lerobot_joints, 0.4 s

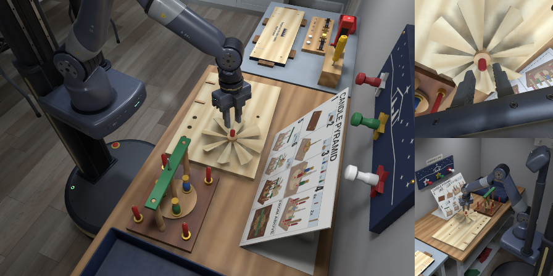R joints -16 40 80 -9 53 46, 562 113 115, 15 -8 -98, 43 90 -1, 30. Torso joints 479. Base. Camera 811 -456 774, -33 55 -77, 86 51 0
{"j1.pos": -15.6, "j2.pos": 40.1, "j3.pos": 80.5, "j4.pos": -8.8, "j5.pos": 52.6, "j6.pos": 46.2, "grip.pos": 28, "t1.pos": 479.5, "forward.pos": 0.0, "left.pos": 0.0, "turn_left.pos": 0.0}

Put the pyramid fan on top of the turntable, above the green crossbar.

{"j1.pos": -14.7, "j2.pos": 43.5, "j3.pos": 81.6, "j4.pos": -9.0, "j5.pos": 47.6, "j6.pos": 46.0, "grip.pos": 28, "t1.pos": 479.5, "forward.pos": 0.1, "left.pos": 0.1, "turn_left.pos": 0.0}
